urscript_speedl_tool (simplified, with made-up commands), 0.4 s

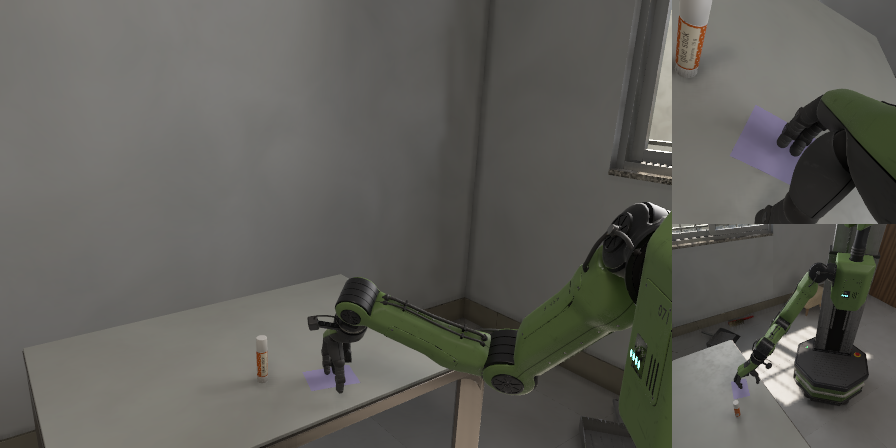R 7 601 970, 0 100 -9, -22 9 97, 63, tips 15 7 125, 24 85 126, 6 85 126, -10 40 66. Camera 1101, 0 27 96, 100 -1 0

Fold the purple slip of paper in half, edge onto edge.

speedl(in_tool([-0.001, 0.033, -0.009, -0.08, -0.01, -0.07]), a=5)
rq_move(129)
set_thumb([0.000, 0.007, -0.001])
set_index([0.000, -0.013, 0.000])
set_middle([0.000, -0.013, -0.001])
set_ring([0.000, 0.000, 0.000])
